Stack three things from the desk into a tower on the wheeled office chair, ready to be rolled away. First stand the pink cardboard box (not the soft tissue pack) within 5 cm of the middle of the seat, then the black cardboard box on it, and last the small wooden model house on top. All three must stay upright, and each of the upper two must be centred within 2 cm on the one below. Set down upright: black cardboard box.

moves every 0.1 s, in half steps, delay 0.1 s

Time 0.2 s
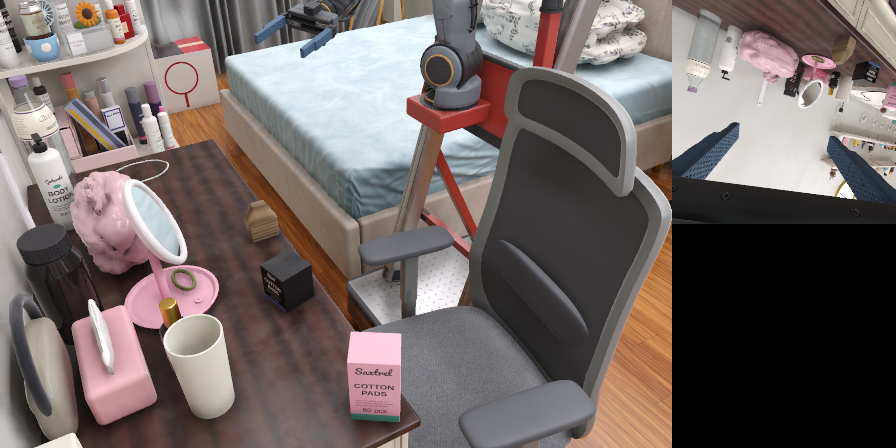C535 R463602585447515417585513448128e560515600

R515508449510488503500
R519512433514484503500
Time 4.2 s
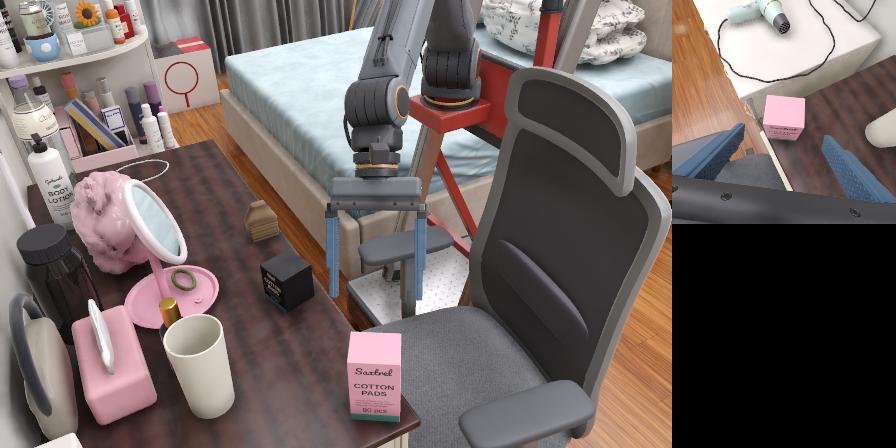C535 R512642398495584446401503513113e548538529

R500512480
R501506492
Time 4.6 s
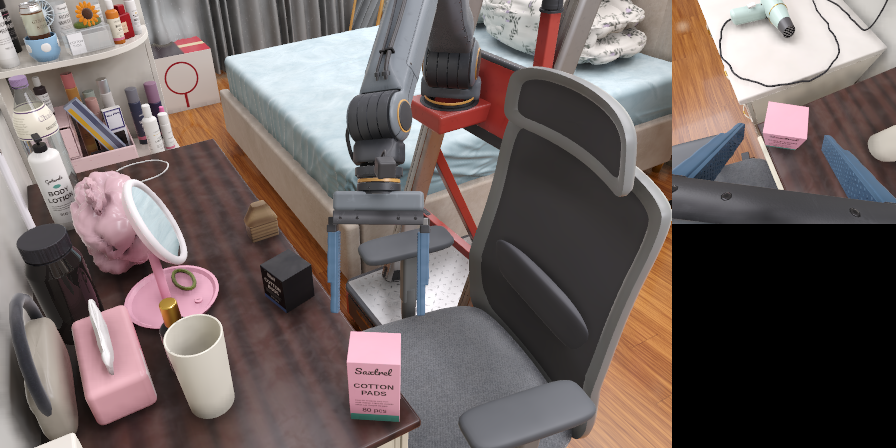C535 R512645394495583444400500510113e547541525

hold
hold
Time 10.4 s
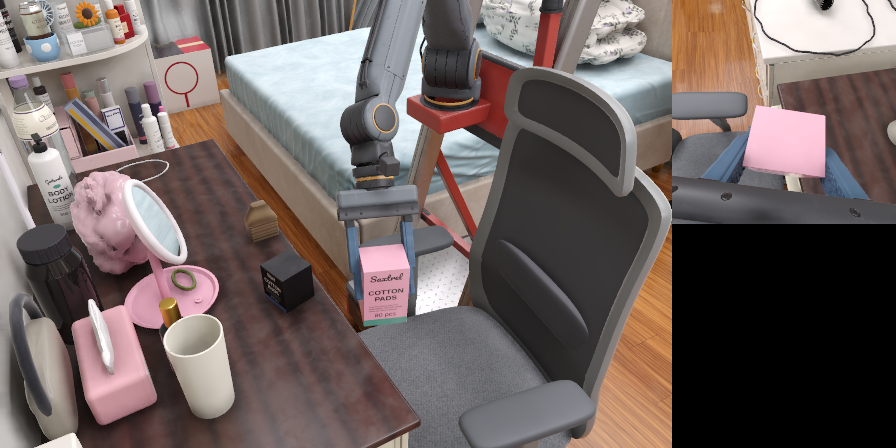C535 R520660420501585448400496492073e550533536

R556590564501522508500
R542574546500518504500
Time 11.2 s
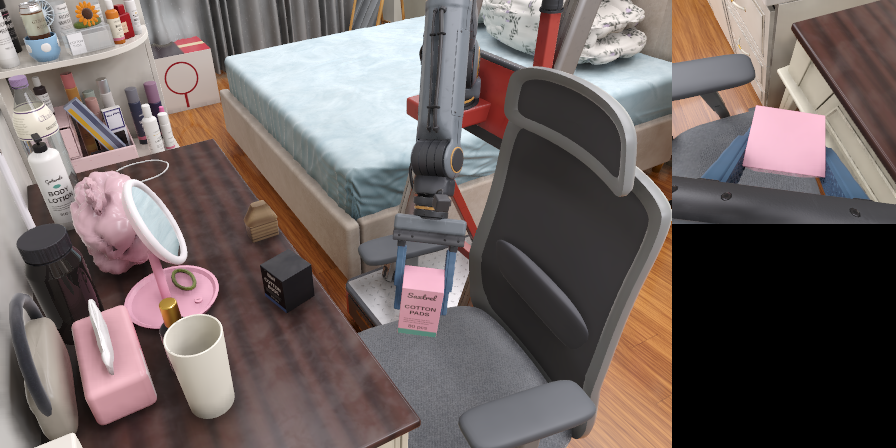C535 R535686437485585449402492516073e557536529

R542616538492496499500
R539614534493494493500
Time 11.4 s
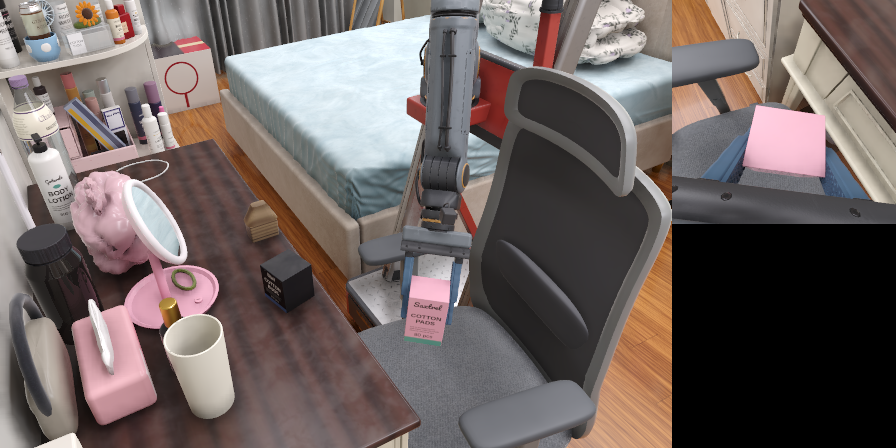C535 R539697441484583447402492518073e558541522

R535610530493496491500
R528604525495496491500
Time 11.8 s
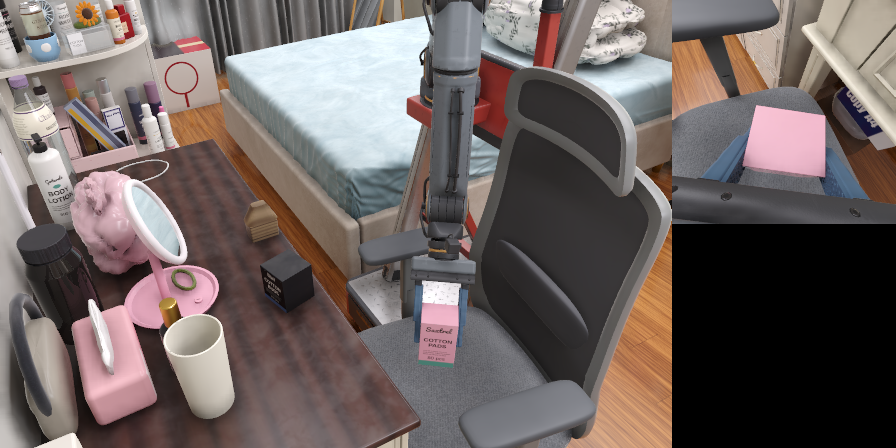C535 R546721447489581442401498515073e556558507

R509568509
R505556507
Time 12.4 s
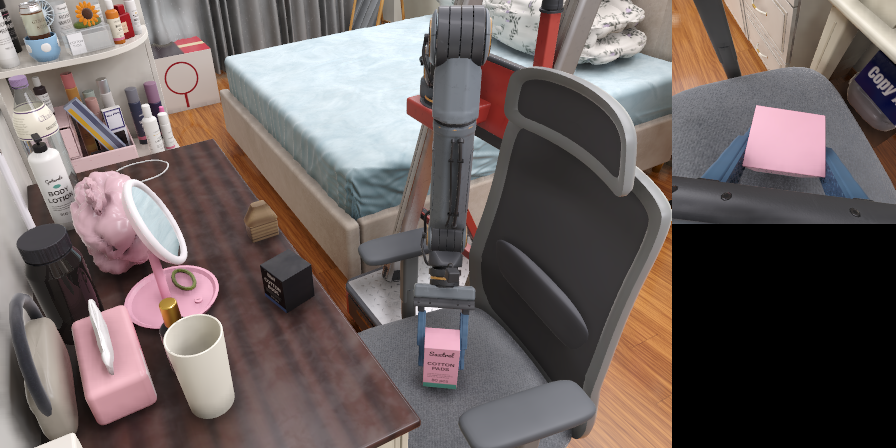C535 R548740450491581442401500515073e555576497

R500500500
hold
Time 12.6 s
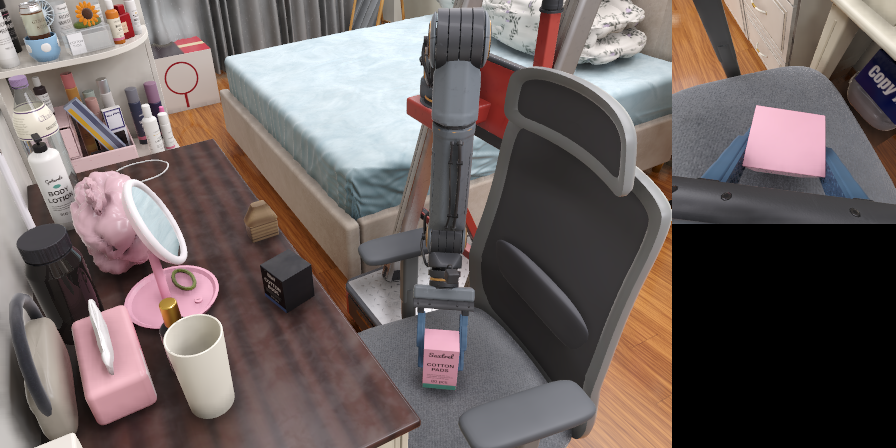C535 R548740450491581442401499515073e555576497

hold
R500504500
R500510500
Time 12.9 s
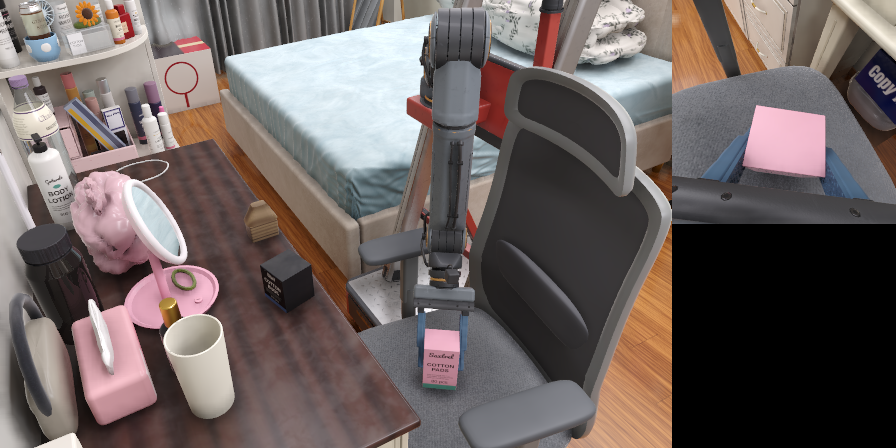C535 R548740450491581442401499515073e555576497

R500512500
R500510500
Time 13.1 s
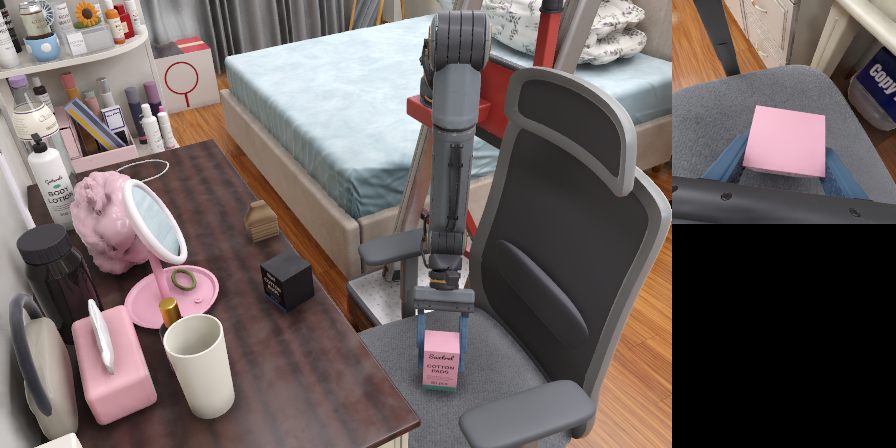C535 R548742450491581442401499515073e555578496

R500506500
R500504500
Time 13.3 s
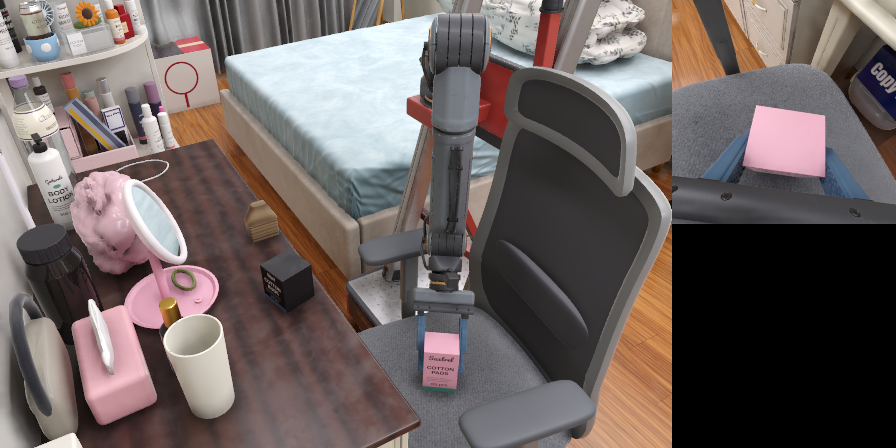C535 R548743450491581442401499515073e555579496

R500504500
R500500500
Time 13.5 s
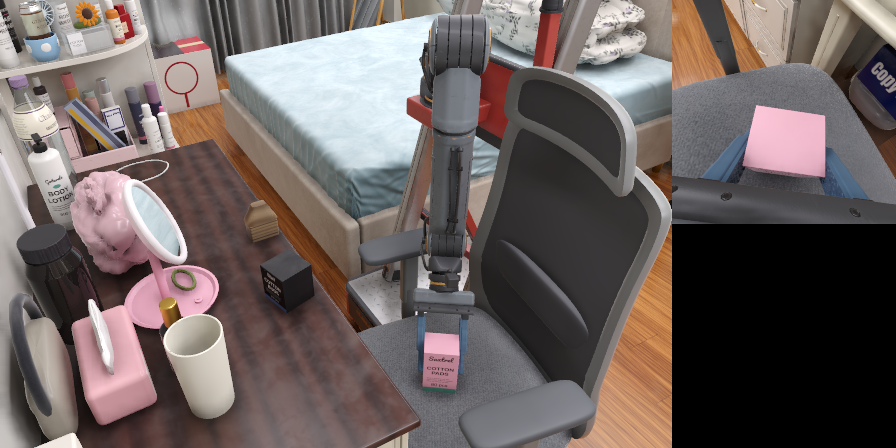C535 R548743450491581442401499515073e555579496

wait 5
R500500500500500500535
hold
hold
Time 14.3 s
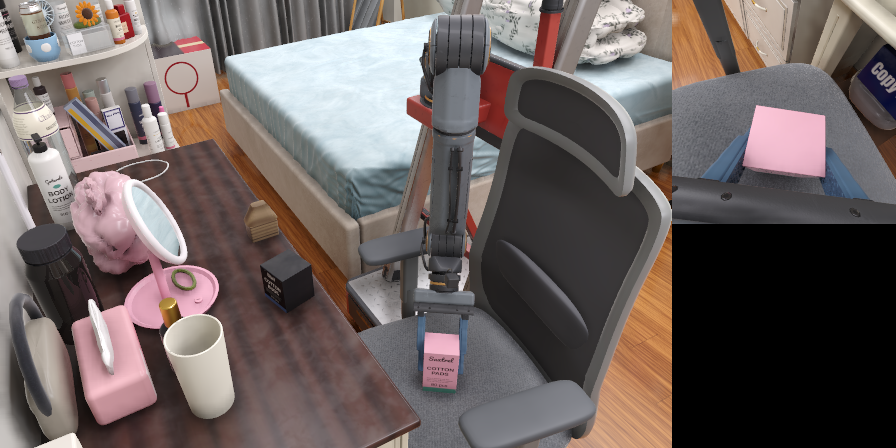C535 R548743449491581442401499515073e555579496

hold
hold
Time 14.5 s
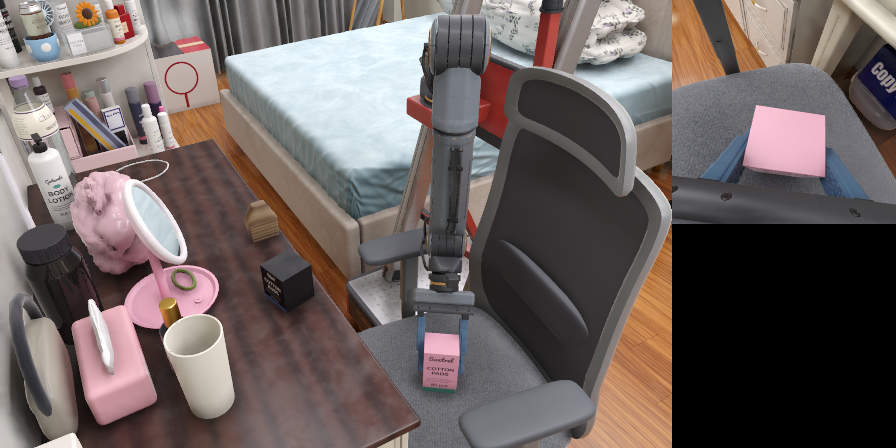C535 R548743450491581442401499515094e555579496

hold
hold
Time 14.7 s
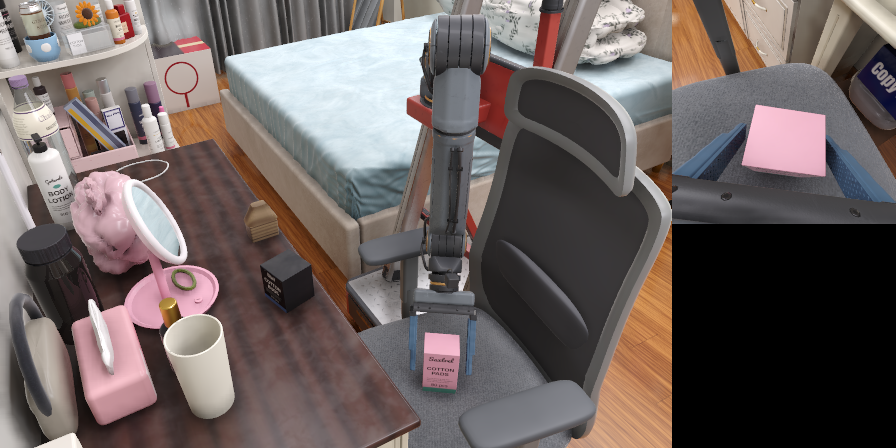C535 R548743450491581442401499515108e555579496

R500486502
R500468502
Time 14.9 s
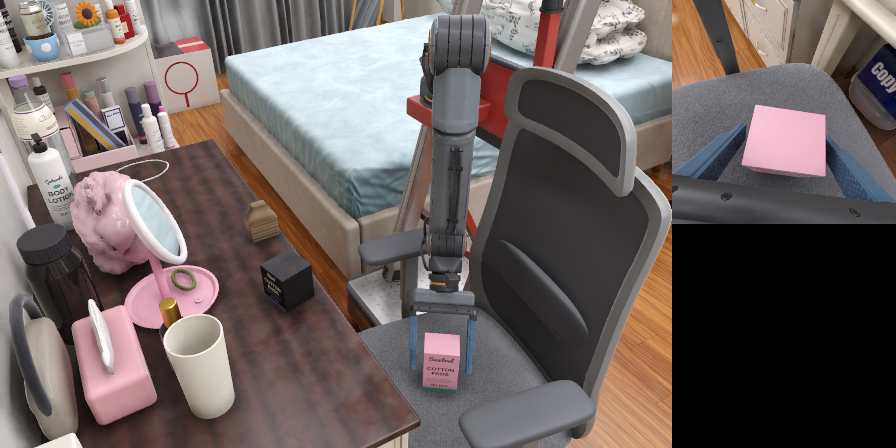C535 R548743449491581442401499515108e555579496

R500446500
R498432500
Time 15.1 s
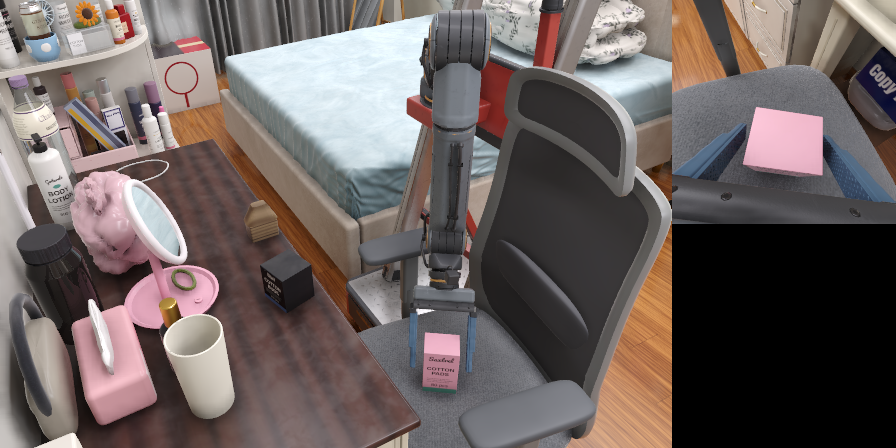C535 R548738450491581442401499515108e556573499

R490414503500502498500
R480402502501506494500
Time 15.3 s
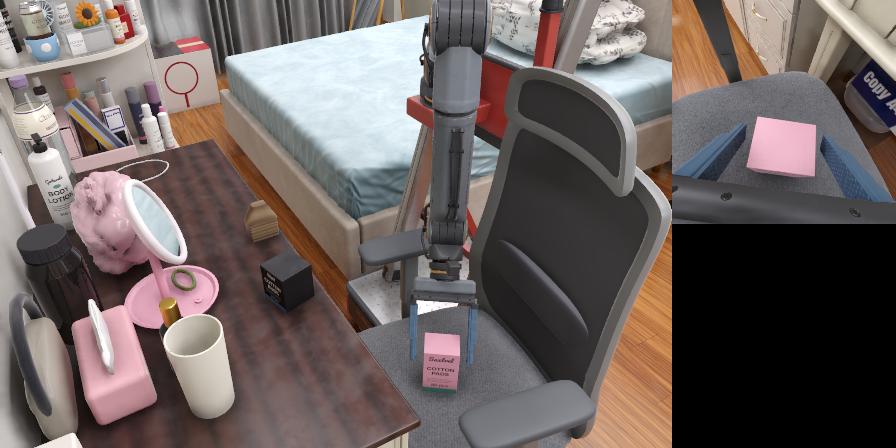C535 R548733450491581442401499515108e556569501

R467394505503508492500
R455392508503508492500
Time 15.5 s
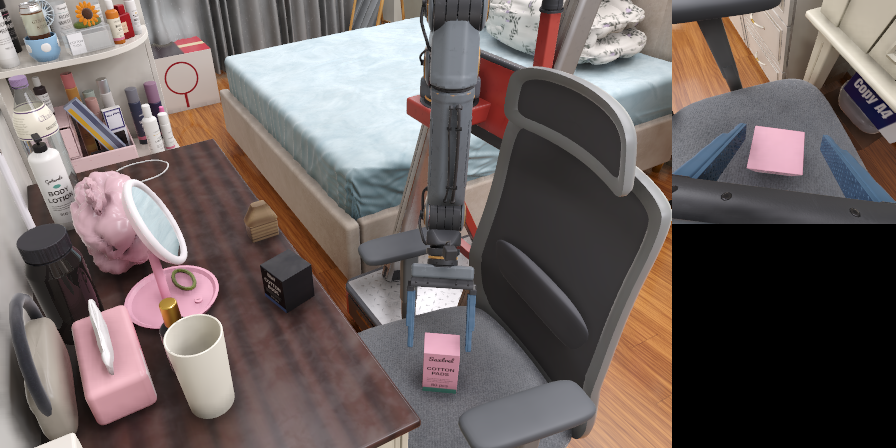C535 R545720450491581442402502518108e554554511

R443392508505508492500
R433396509505508494500
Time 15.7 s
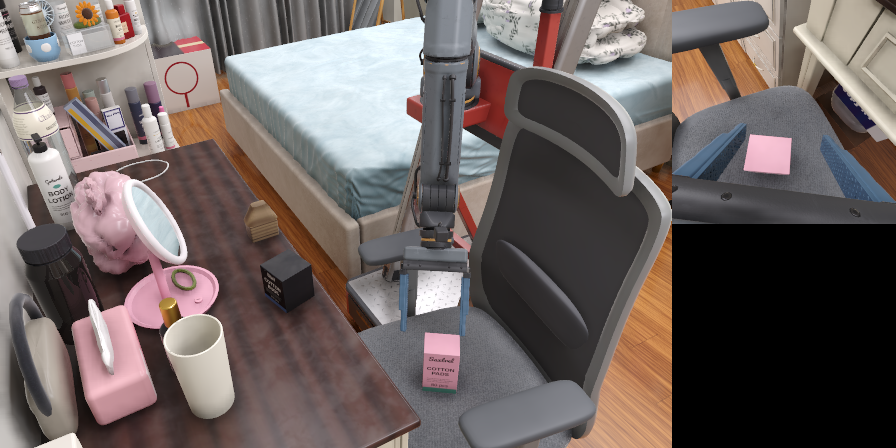C535 R540708451492582443402505520108e552545520

R427402511506510497500
R421404510508514501500
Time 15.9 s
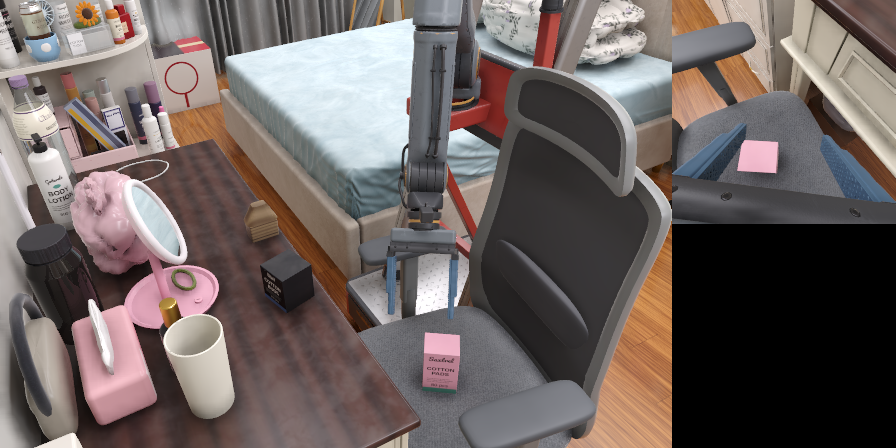C535 R533697452492583445403506523108e550537530

R417406510506522501500
R412410511506530501500
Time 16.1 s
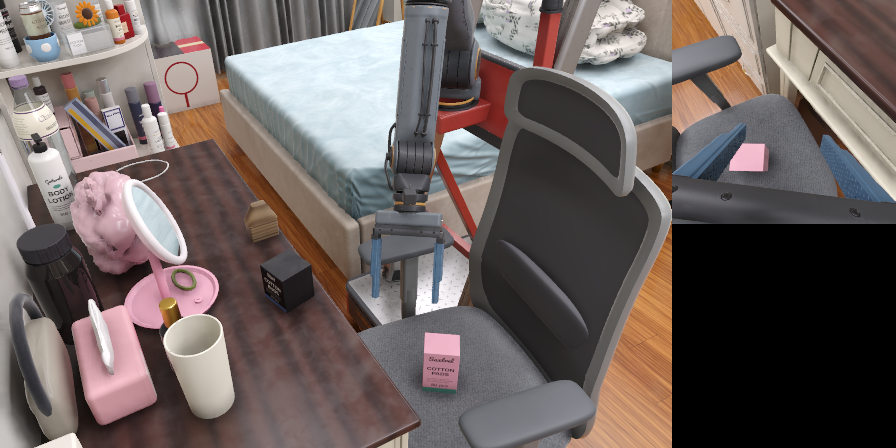C535 R524687453488585448405505529108e550531538

R410416511504536498500
R413420510502538498500
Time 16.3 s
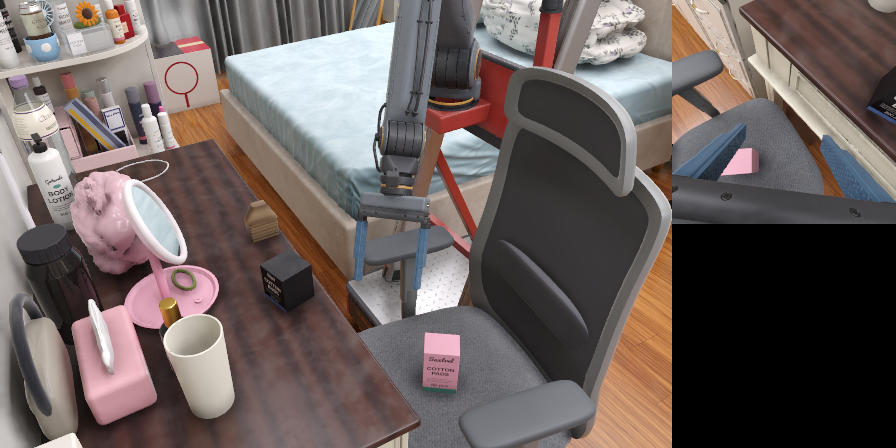C535 R517680454484585450407505537108e550529542

R413426510502536498500
R413430508502532502500
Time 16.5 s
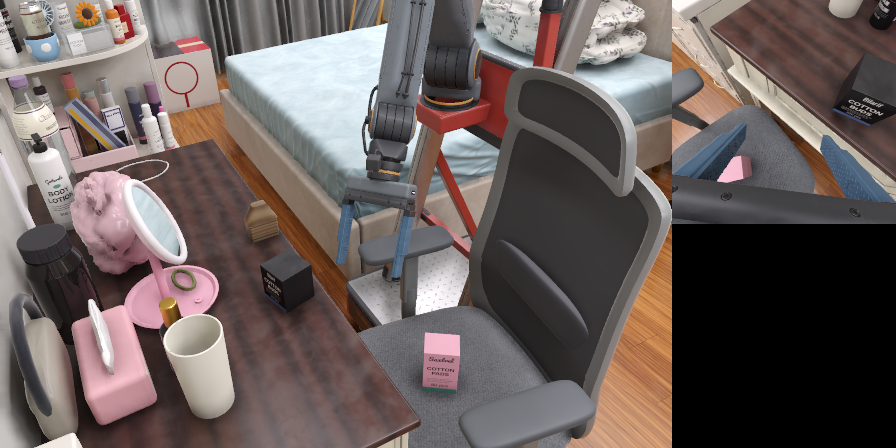C535 R506670455477586454415506553108e550525549

R415436506502528504500
R425446505501522506500
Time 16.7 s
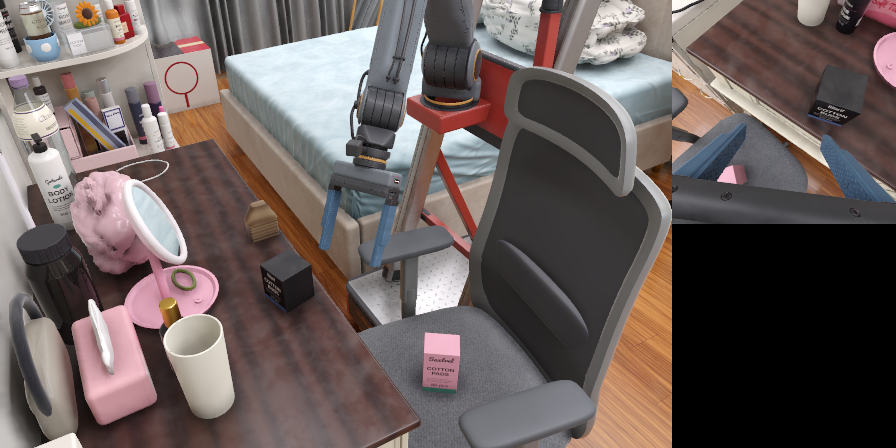C535 R499664456473586457420505560108e550525551

R433458504501518508500
R442470498501514506500
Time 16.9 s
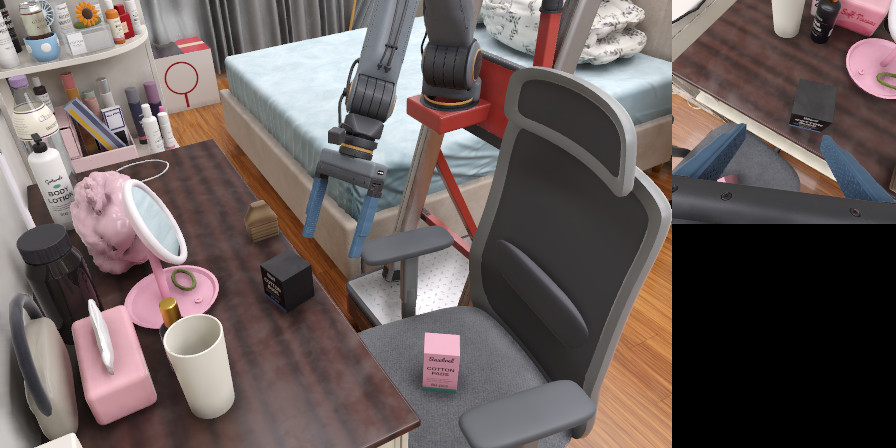C535 R491659456468586460425503567108e550524553

R450486497502512504500
R462500494500508504500
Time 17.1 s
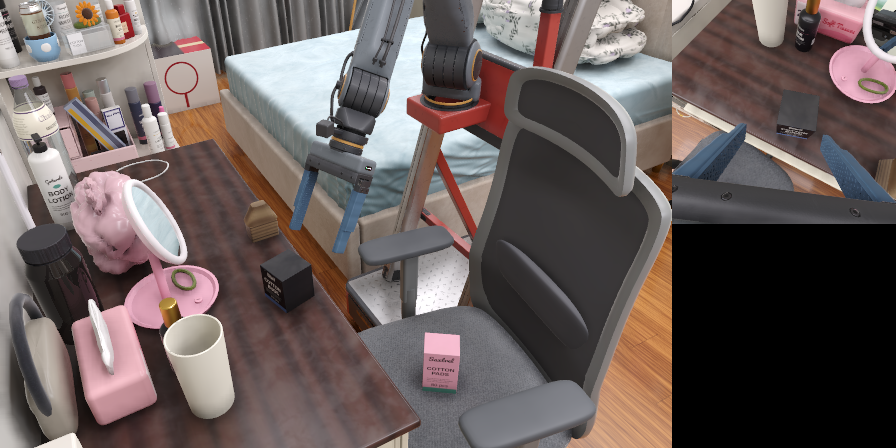C535 R483655456463585463430501571108e548524552

R477506494500504502500
hold
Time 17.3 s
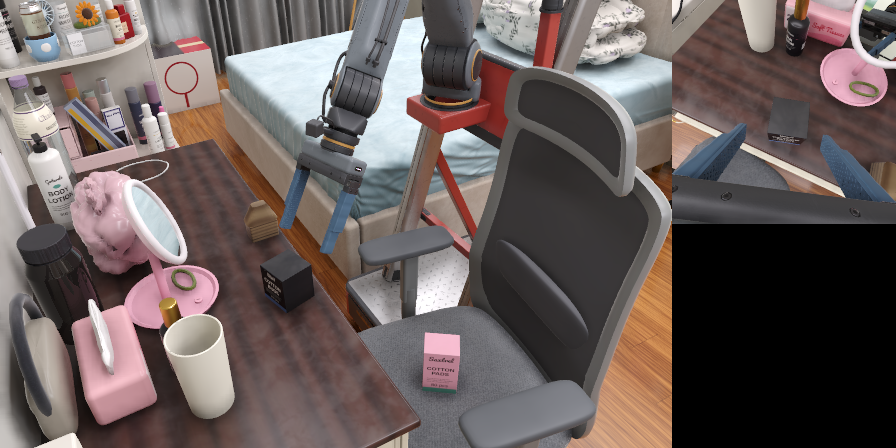C535 R481655456462585463431500573108e547525552

hold
hold
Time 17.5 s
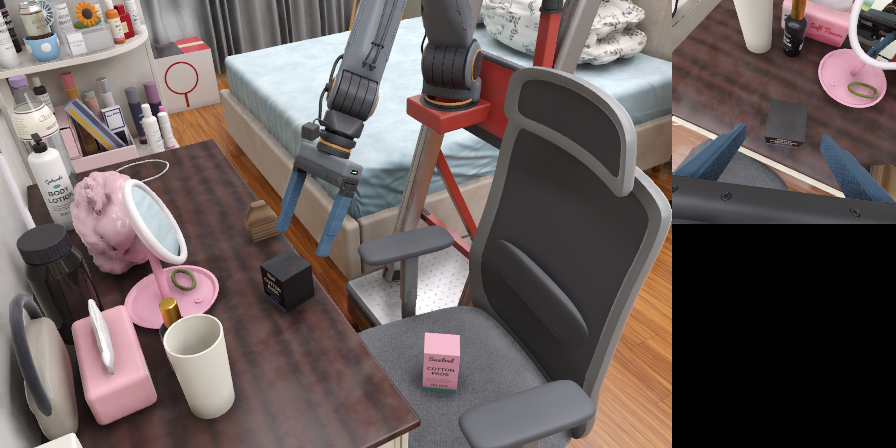C535 R479656455461585464432500573108e547526551

hold
R491520493
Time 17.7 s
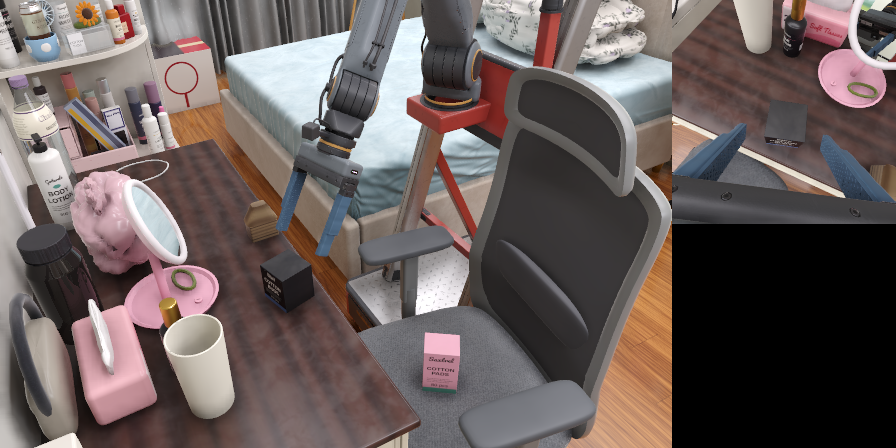C535 R479656455461585464432500573108e547525551

R479544486
R470564481
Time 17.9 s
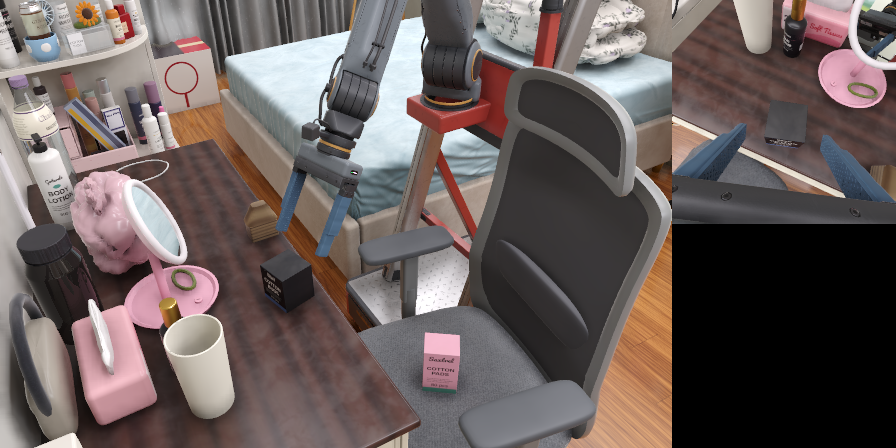C535 R478659454461585464432500573108e544528547

R466568479
R468566475
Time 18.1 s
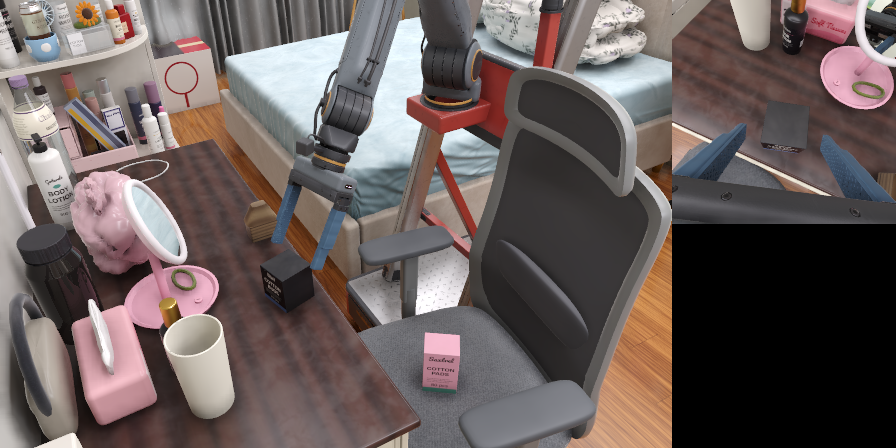C535 R476664453461585464432500573108e542530545

R472558477
R478544480
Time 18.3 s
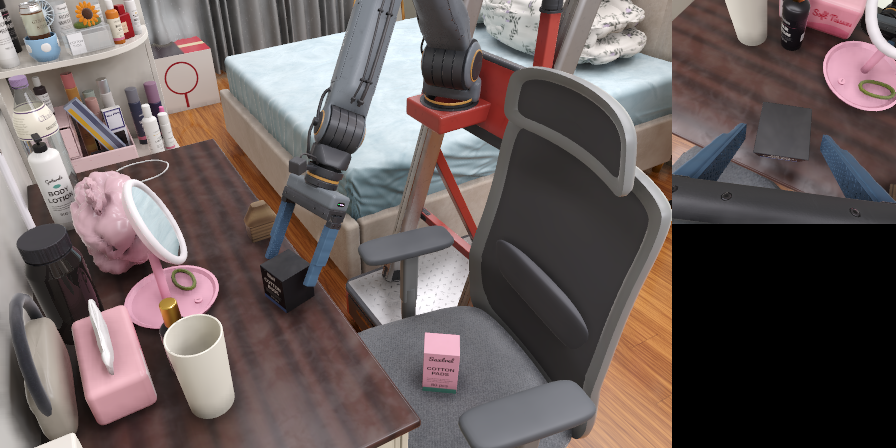C535 R472671450461585464432500573108e538534539

R483534484500500502460
R491520491500500502460
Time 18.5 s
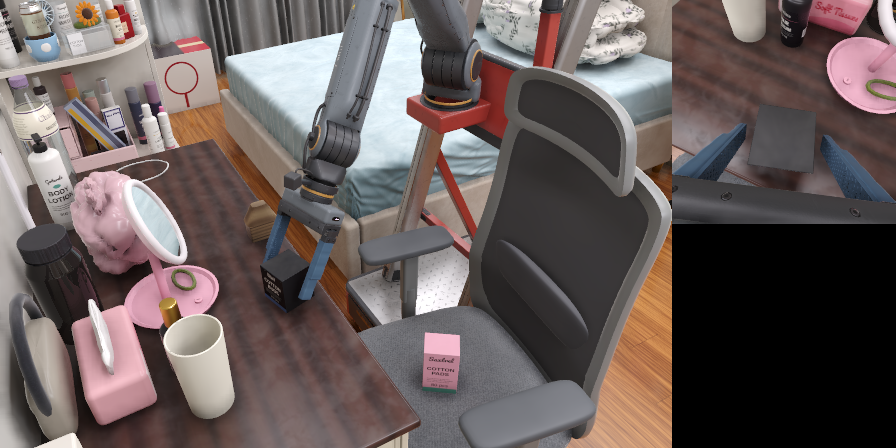C535 R470677448461585464432500573108e535538535

R494508495500500500460
hold
